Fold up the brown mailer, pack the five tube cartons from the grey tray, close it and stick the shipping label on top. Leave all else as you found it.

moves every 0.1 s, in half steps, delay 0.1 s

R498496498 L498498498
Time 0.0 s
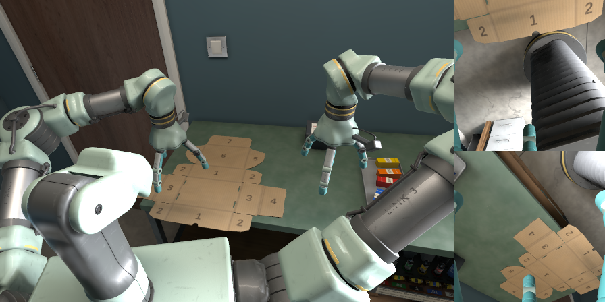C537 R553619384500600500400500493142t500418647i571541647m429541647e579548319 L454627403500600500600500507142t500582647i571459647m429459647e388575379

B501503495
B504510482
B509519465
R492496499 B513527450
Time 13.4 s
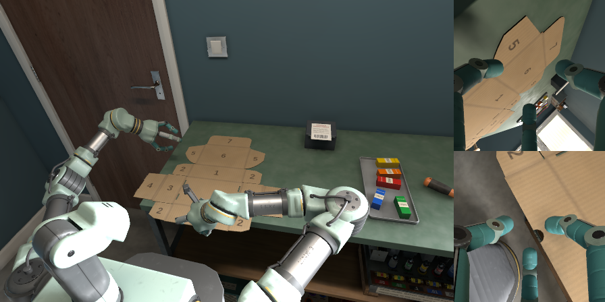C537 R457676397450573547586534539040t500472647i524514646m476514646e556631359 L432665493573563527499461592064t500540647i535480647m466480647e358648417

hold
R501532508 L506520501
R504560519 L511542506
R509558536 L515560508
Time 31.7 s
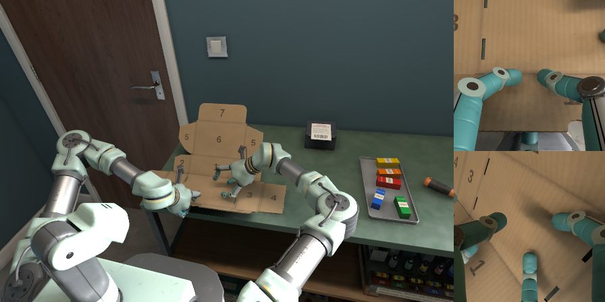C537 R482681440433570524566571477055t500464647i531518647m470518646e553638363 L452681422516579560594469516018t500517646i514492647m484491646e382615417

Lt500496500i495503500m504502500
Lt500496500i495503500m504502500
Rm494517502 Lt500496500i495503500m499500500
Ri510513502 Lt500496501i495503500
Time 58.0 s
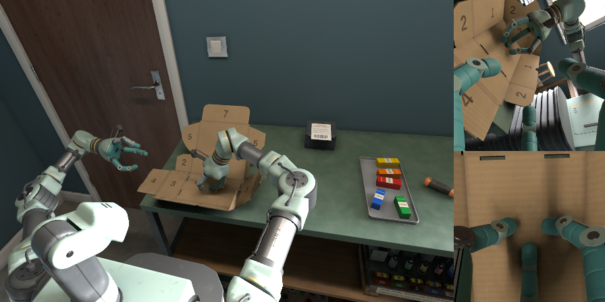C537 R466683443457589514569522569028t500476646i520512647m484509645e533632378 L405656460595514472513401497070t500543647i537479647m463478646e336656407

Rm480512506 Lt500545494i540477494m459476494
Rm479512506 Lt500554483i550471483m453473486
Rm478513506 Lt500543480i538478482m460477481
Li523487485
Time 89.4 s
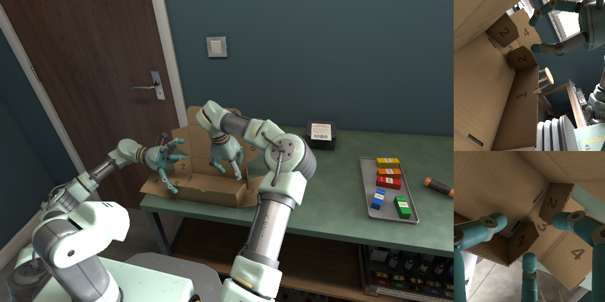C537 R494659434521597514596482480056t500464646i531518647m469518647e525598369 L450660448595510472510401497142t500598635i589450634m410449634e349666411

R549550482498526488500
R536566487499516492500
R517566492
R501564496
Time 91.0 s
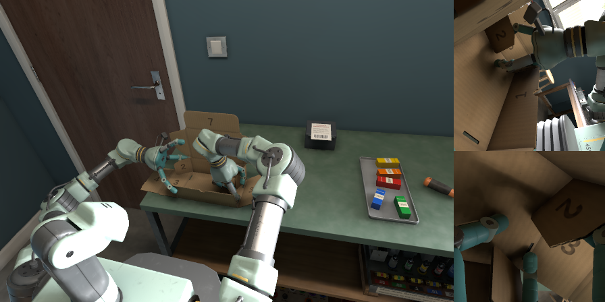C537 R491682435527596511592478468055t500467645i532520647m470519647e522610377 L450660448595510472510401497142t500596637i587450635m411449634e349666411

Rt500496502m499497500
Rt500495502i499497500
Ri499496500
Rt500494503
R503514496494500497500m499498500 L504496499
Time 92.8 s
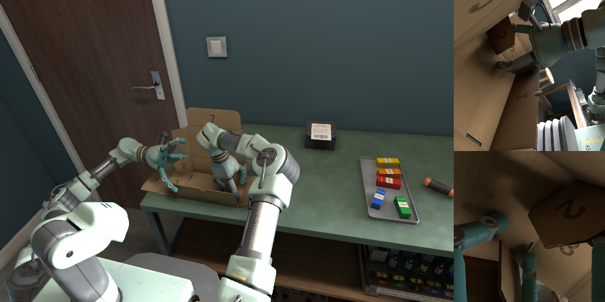C537 R492682435524597501593478470055t500466646i531517647m468518647e519612379 L451660449595511472510401497142t500596637i587450635m410449633e350666412

R511486493503502496500
R524478489506502501500t500489502i501500500
R534472484510500503500
R543468480511500506500t500504499m500500499
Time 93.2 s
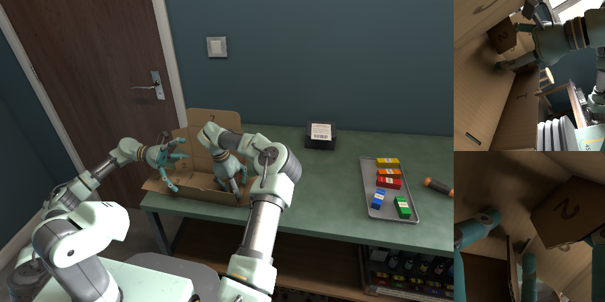C537 R494680434524597503592478469063t500455649i531518647m468518647e524609376 L451660449595510472510401497142t500596637i587451636m411450634e351666412

R537464481509494509500t500509498m501500500 Lt500497502i494502503m507503504
R526454485506488519500t500509498
R513444492501480524500 Lt500497502
R509438493498476528500 Lt500505498i501499499m500499500
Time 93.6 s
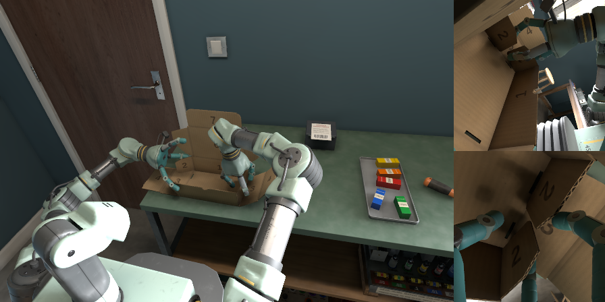C537 R500674432517598508595486471058t500462647i531518647m469518647e531607371 L451660449595510472510401497142t500593638i585452637m415452636e350666412

R507438493498476528500 Lt500506497
R507438491498476528500 Lt500505497i501498498
R513444490502474527500t500503499i497499499m502499499 Lm501499500
R524454489511472524500t500506498i493496498m507496498 Li499499500
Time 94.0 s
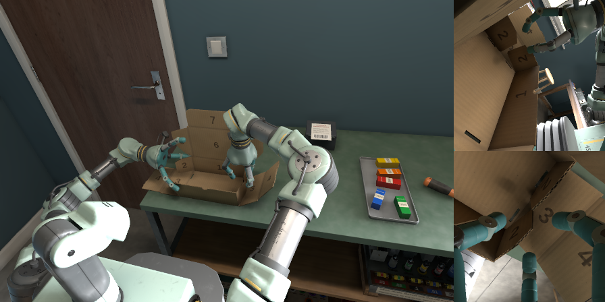C537 R501662431496600509599505488056t500463647i531518647m469518647e540605364 L451660449595510472510401497142t500598636i586451635m413451635e350666412

R534464486519472523500t500502500i498499500m502499500 Li499499501
R538470485521472521500t500504499i495497499m505497499
R541472483521470521500t500498501i502502501m498501501 Lm502501502
R540472485522470519500 Li497501502m503501502
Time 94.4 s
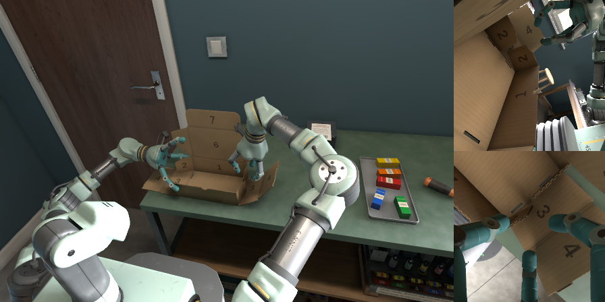C537 R505656429482597516598518505048t500467646i527516646m473516646e548607357 L451660449595510472510401497142t500598636i587450634m413450635e350666412

R540470485524470519500t500498501i503502501m497502501
R540470487524472519500
R540470485523472521500 Li497501502m503501502
R540472487521470521500 Li496501503m503501502
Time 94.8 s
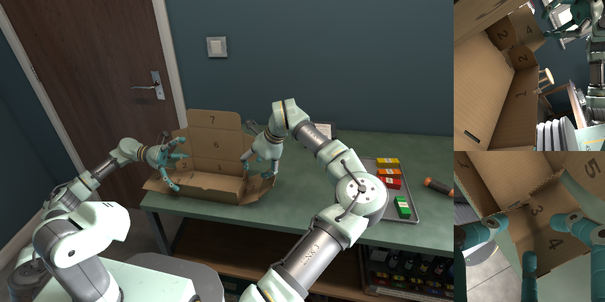C537 R513650427464590526591528529051t500466647i529517646m471517647e560614347 L451660449595510472510401497142t500599636i587450635m414450635e350666412

R540472487523470521500
R538470487524470519500 Lm504501502
R538472485524472519500t500498500i502501500m498501500 Lm504502502
R540476485523474521500 Li496501502
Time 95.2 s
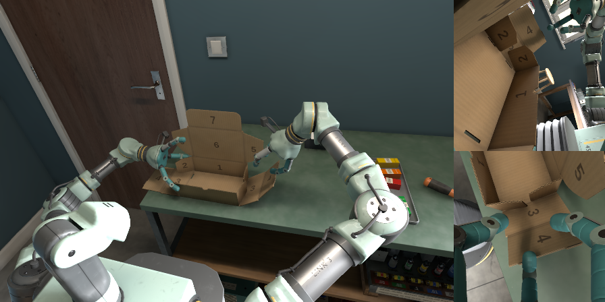C537 R520645425448580530580534550052t500466647i529517647m471517647e566619341 L451660449595510472510401497142t500599636i586450636m415451636e350666412

R545498484521480525500 Lm503501502
R553536479520492529500
R560568474520504533500 Li496501502
R565582470520510535500
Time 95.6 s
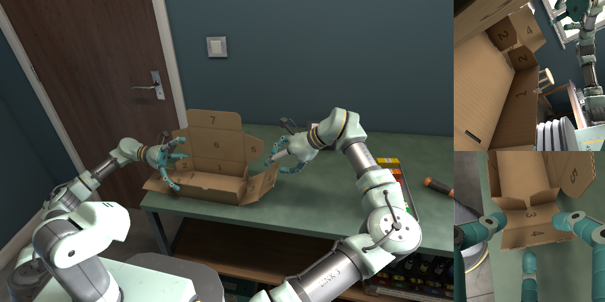C537 R527645423434568533569537562056t500464647i531518647m469518647e570626336 L451660449595510472510401497142t500599636i585451636m415451636e350666412

R550580476518508535500 Li497501502
R518572488514504528500
R484568500513502524500
R467564506513500522500 Lm502500502
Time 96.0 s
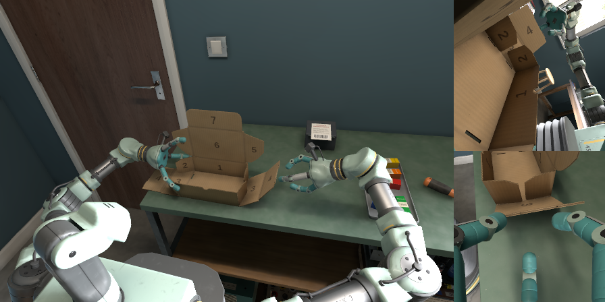C537 R536661419423546543562544564056t500464647i531518647m469518647e576645324 L451660449595510472510401497142t500598636i585451636m415451636e350666412

R471554504510500517500e499542496 L498498498
R484530500507500511500
Li498500501
hold
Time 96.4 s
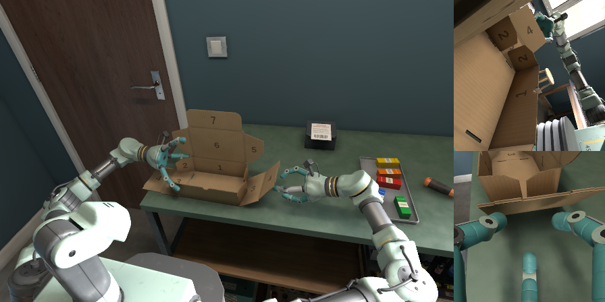C537 R531670420419536546558547567056t500464647i531518647m469518647e576650322 L451660449595510472510401497142t500598636i585451636m414451636e350666412

Lm503501501
R498496500
Li498500501
Lm503500501
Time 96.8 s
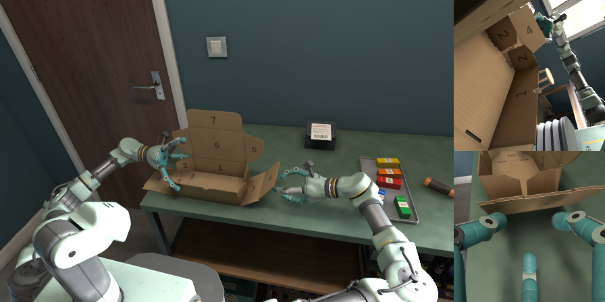C537 R531670420419536546558547567056t500464647i531518647m469518647e576650322 L451660449595510472510401497142t500598636i585451636m415451636e350666412

R498496500
Li498500501
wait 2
L498498498i498500501m502501501
L498500500
L500502502
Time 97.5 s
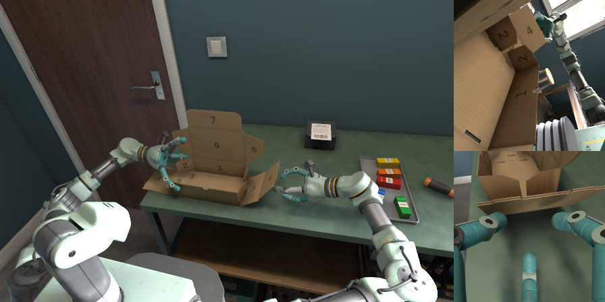C537 R531669420419536546558547567056t500464647i531518647m469518647e576650323 L451660449595510472510401497142t500598636i585451636m415451636e351666412

Lm501500501
L500502502
L499502504
Lm502500502
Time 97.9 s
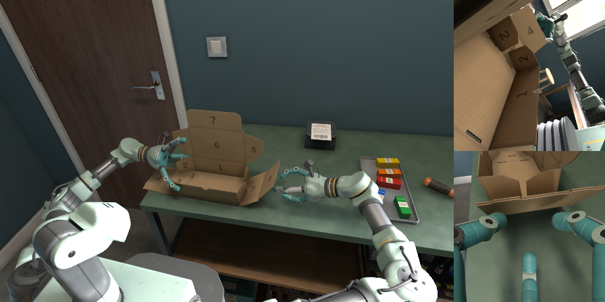C537 R531669420419536546558547567056t500464647i531518647m469518647e576650323 L451661450595510472510401497142t500598636i585451636m414451635e351666412

hold
Lm503500502
Li499499500
L500498498
R496496499 Lm504499502
R493496507
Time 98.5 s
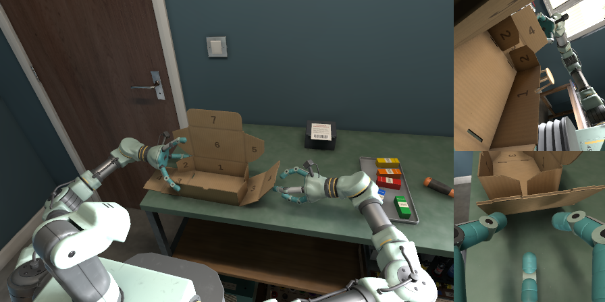C537 R531669420419536546558547567056t500464647i531518647m469518647e576650323 L452661450595511472510401497142t500598636i585451636m414451636e352666412

R488494515 L498500498m504499501
R475486519502498502500 Li499499500
R463476519501496504500 L498502498
R453470518503492506500
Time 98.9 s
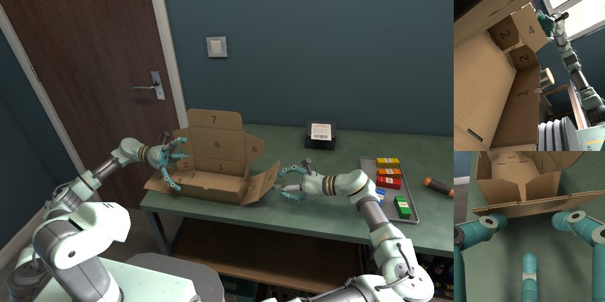C537 R529668423418535545557547567056t500464647i531518647m469518647e575650326 L452661450595511472510401497142t500598636i585451636m415451636e352666412

R453470516503492506500 L498502498
R468478510 Li499499501
R485488504502498502500 Lm502499501
hold
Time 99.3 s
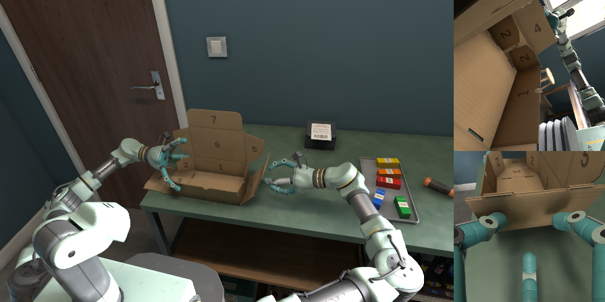C537 R522664426415532543553548570056t500464647i531518647m469518647e574650330 L452662450595511472510401497142t500598636i585451636m415451636e351666412

Li499500501
R498498498 Lm502499501
hold
hold
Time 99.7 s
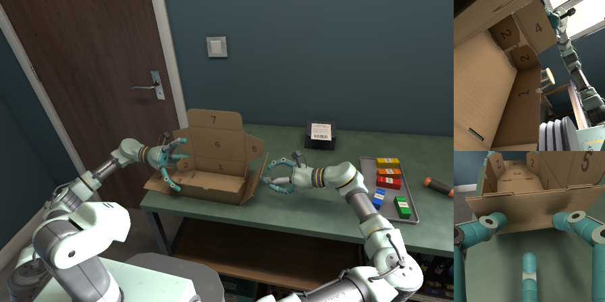C537 R522664426415531542553548571056t500464647i531518647m469518647e574650331 L452662450595511472510401497142t500598636i586450636m415451636e351666412

hold
hold
R499498496 Li498501500
hold
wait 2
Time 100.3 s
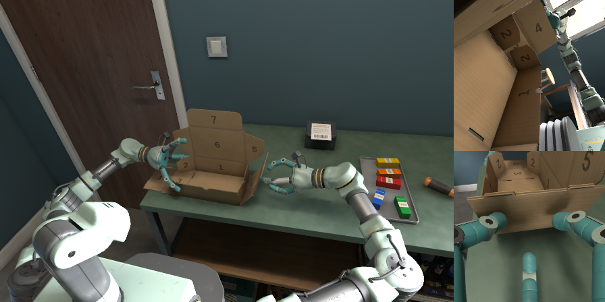C537 R522664426415531542553548571056t500464647i531518647m469518647e574650330 L452662450595511472510401497142t500598636i585451636m415450636e351666412

R476490511500494500500
R454482524500488500500 L500500500i499500501
R433478531500484498500
R431482531499484494500t500499500
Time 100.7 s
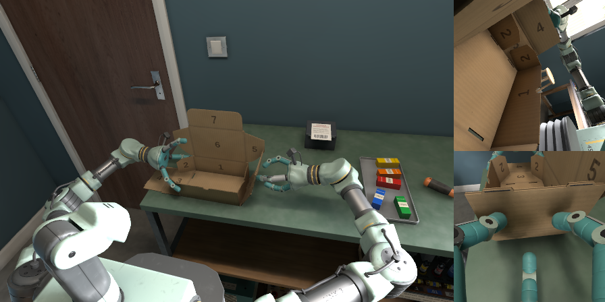C537 R517662428413531538549548573056t500464647i531518647m469518647e573650334 L452662450595511472510401497142t500598636i586451635m415450636e352666412

R436492526494486485500e470466561 L498500498
R445502521490490472500t500501500e468454558 Li498499501e504498503
R451508518487492464500t500501500 L498502498
R455512516487492460500
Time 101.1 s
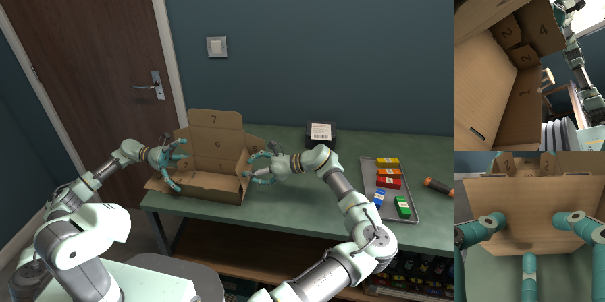C537 R505662434415545528549545575056t500464647i531518647m469518647e566643347 L452662450595511472510401497142t500598636i586451635m415450636e351666412

R460520513487496460500 Li498500502
R464524509489498462500t500501500 L500502498m502501502
R475518505492500473500i499501500
hold
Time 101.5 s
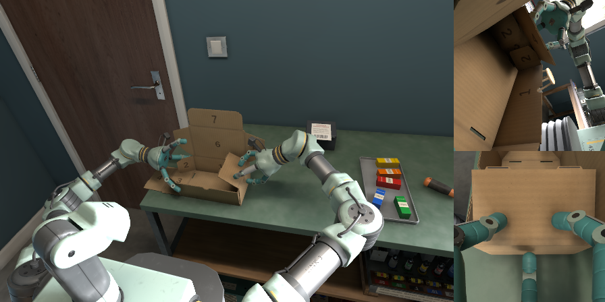C537 R499666436428565523557538573055t500465647i531517646m469518647e560634354 L451663450595511472510401497142t500598636i586451636m415451636e351666412

Li497499501
Ri500501501 Lm503500501
Rt500499500
Ri499501501 Li496500502m504501502
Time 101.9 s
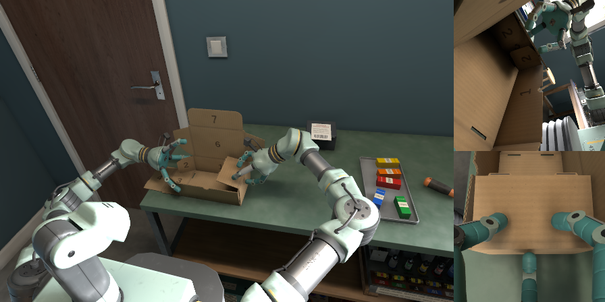C537 R499666436429566523558537573055t500465647i531517646m469518647e560634355 L451663450595511472510401497142t500598636i585451636m415451636e351666412

L500500498t500497502i493503504m506503504
Ri499501501 L500500500t500494503i489506506m510506506
Lt500494503i489506506m511506506
Lt500495503i488505506m512505506
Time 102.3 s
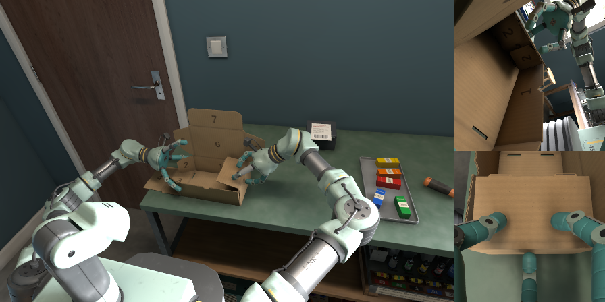C537 R499667436429567523558537573055t500464647i530517646m469518647e560634355 L451663451595511472510401497142t500594638i583454638m418455638e352666412

Ri500502501 L500496498t500492504i484507508m516507508
L500496500t500492504i483508508m516507508
Lt500495502i486506507m513506506
Lt500508497i503495498m495495497
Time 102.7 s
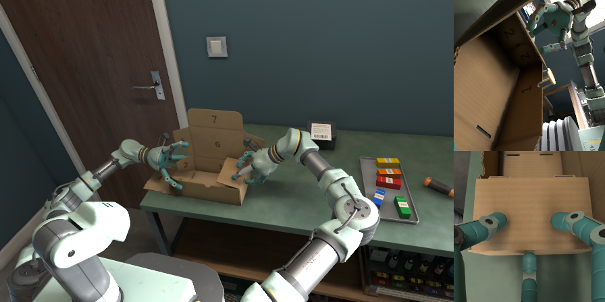C537 R499667436429567523558537573055t500464647i530517647m469518647e560634355 L451664451595511472510401497142t500585642i579458641m422458642e352666412

Li504494497m495493496
Li504494497m494493496
Li503496498m497495497
R498502498i500502500
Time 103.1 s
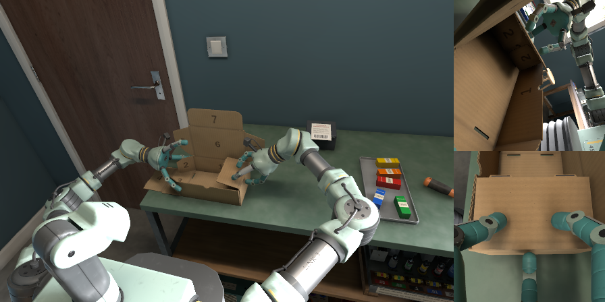C537 R499667436429567523558537573056t500464647i531517647m469518647e560634355 L451663451595510472510401497142t500595639i584451637m414452637e352666412

Li500499500m502498500
hold
Ri499502500 Li498501501m503500502
hold
L499498496i498502501m504501502
Li498501501m504501503
Li498501501m504502503
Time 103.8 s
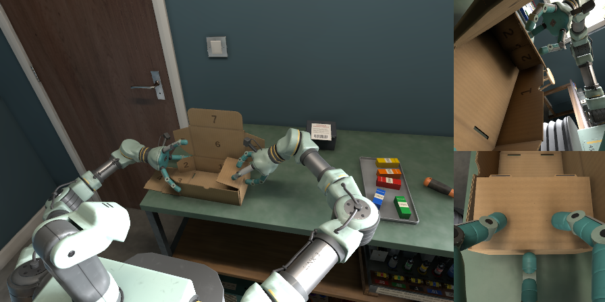C537 R499667436429567523558537573056t500464647i531517647m469518647e560634355 L451663451595510472510401497142t500595639i584452638m416451637e352666412

Lm504502503
Ri499503500 Li497501502
Li497502502m505502503
R496502497497500494500
R494506501492498481500 Lm505503503
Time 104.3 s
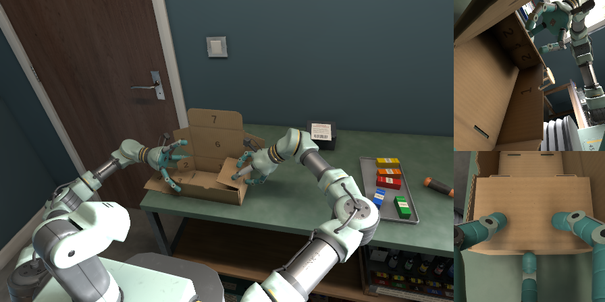C537 R498667436430567522558537572056t500464647i531518646m469518647e560633355 L451663451595510472510401497142t500595639i583452638m417451638e352666412

R490508503490498468500t500498500i501504500m498501500
R487510504489498462500i502505501 Li496502502m505503502
R485512504487500460500t500498500i503505501 Lm505503502
R485514504487500462500
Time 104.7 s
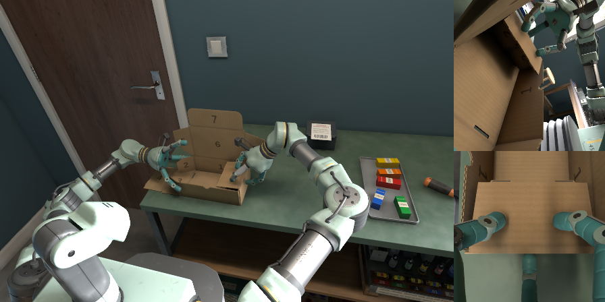C537 R497669437445582517565528571060t500462647i533520647m467519647e553625360 L451663451595510472510401497142t500595639i583453638m418453638e352666412

R486516502487500462500t500501500i499500500m501499500 Lm505502502
R486516500487500462500 Li496501502
R488520500487500460500i497499500
R490526501487500460500t500501500i498500500m502499500 Lm504501503
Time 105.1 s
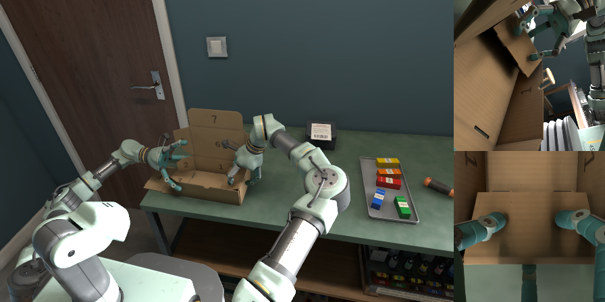C537 R495672438467594510570517569060t500463647i534519647m468519647e544617367 L451663451595510472510401497142t500595639i583453638m418453638e352667412

R492532499487500462500t500504499i494497499m506497499
R494536499487500462500t500506498i492496498m508495498 Li496501503
R496534497489500464500t500512497i485492496m516491495 Lm504502503
R501532494492500471500t500518494i477487491m524486490
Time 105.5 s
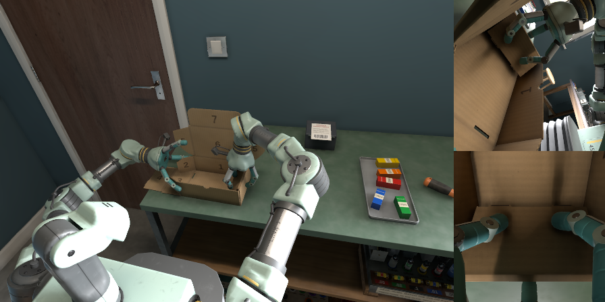C537 R495678438491600503573505568048t500469645i528515645m471516645e532613373 L451663451595510472510401497142t500595639i583452638m418452638e352667412

R505524493494500481500t500520492i475486488m528484486 Li495501503
R505516493t500514494i481490490m524486488
R505508495t500514495i482493492m525485488
R507504495
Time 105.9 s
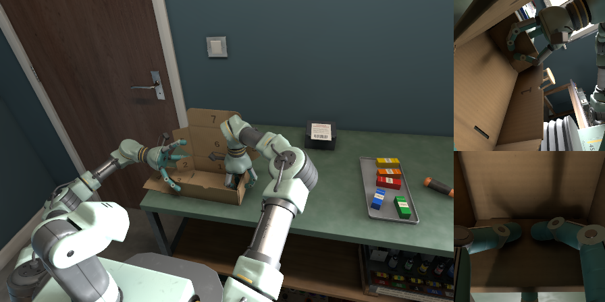C537 R497680437500600500573499568019t500483640i512502638m480512642e529612374 L450663451595511472510401497142t500595639i583452638m418452638e351666412

R507504495i487498495 Li494502503
R505502495i490499496
R503500494t500511496i488498495m523487488
R503498494i489497495 Li495502502
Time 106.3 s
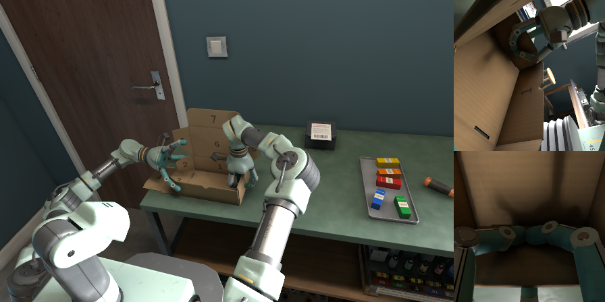C537 R498681437500600500573500568006t500489639i507500637m487508641e530612374 L451663451595511472510401497142t500595639i582452639m417453638e351666412

R503496494t500510496i488496494m521488489
R507498495t500511495i487495493
R507498495i488495493 Lm506501503
R505498495500500500500t500509495i490497494m519490489
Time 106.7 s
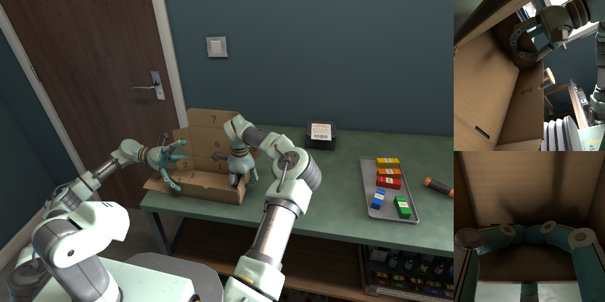C537 R499680436500600500573500568005t500490642i506500639m488507643e531611373 L451663451595510472510401497142t500595639i582453638m417453638e351666412

Rt500507495i492498495m516491491
Rt500506497i494499497m514492493 Li496501503
Rt500511493i489495492m520489487
Rt500512493i487494491m522488486 Li496500503
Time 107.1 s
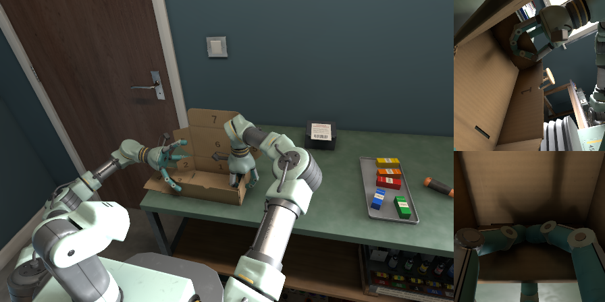C537 R499680436500600500573500568005t500490642i507500639m488507643e531611373 L451663451595510472510401497142t500595639i582453639m418453639e351666412

Rt500515492i485493490m524487485
hold
Li495501502
Rt500515491i485495490m524486483
hold
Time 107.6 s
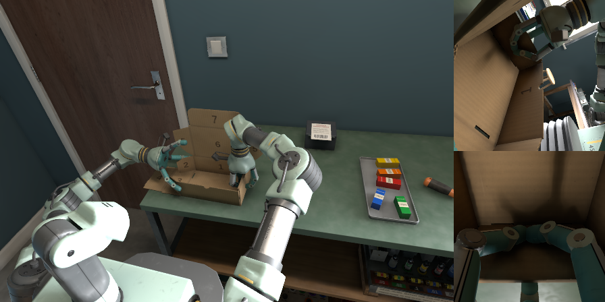C537 R499680436500600500574500568004t500491642i506500639m488508644e531611373 L451663451595510472510401497142t500595639i582453639m418453639e351667412

hold
Li496500502
hold
L504496497
hold
Li496501502
hold
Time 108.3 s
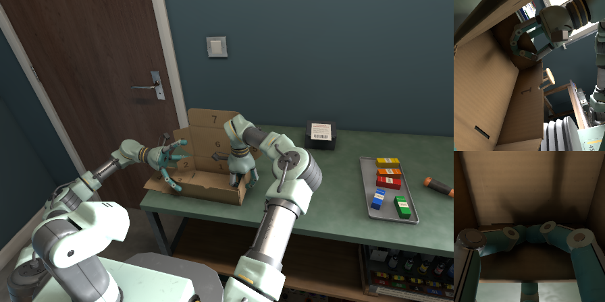C537 R499680436500600500574500568004t500491642i506500639m488508644e531611373 L451663451595510472510401497142t500595639i582453639m418453639e352666412

hold
R500504498
R500508498t500511494i488496493m519489489
Rt500504498i496499498m507496497 Li496500501
Rt500499500i501500500m499500500
Rt500498500i502501500m499501500
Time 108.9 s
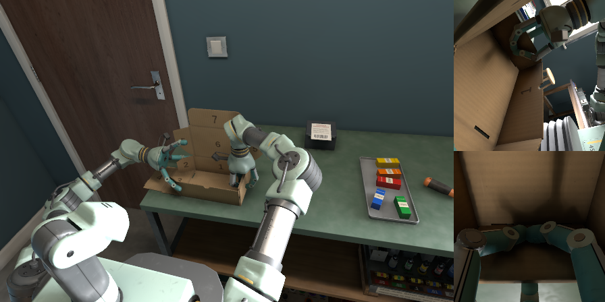C537 R499680436500600500574499568006t500490643i507500640m487508644e531611373 L451663451595510472510401497142t500595639i582452638m418452639e352666412

R503508496t500497500i502501500m498501500
Ri502501500 Li496501502
hold
Lm505501502
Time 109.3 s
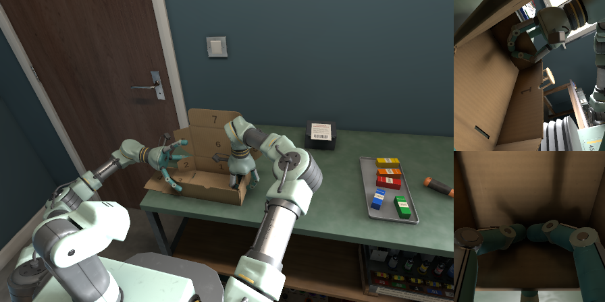C537 R499681436500600500573500568011t500487642i509501640m484510644e531612373 L451663451595510472510401497142t500595639i582453638m418453639e352666412

hold
hold
hold
Rm501500499 Li496501503
R503496496
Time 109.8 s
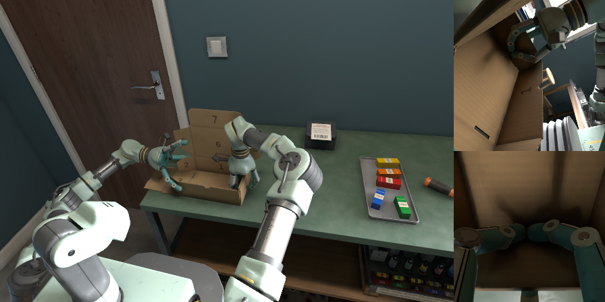C537 R499681436500600500573500568011t500487642i509501640m484510644e531612373 L451663451595510472510401497142t500595639i582453638m419453639e352667412

hold
Li496501502m504501502
hold
Rm501499500
Lm503500502
R502492498
R503466496 Li497501502
R501436496m501500500
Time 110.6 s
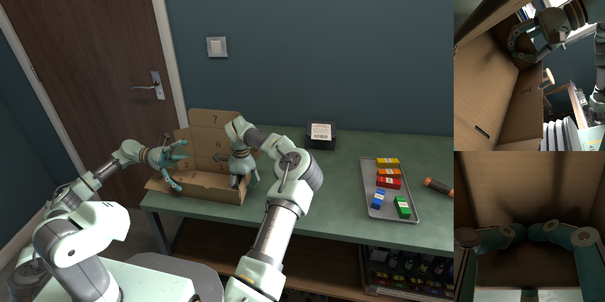C537 R500681436500600500573500568011t500487643i509501640m485509644e531611373 L451663451595510472510401497142t500595639i582453639m418452639e352667412

R499414496
R501410496t500492504i505507507m495502503
R504426497
R509446495i503505505
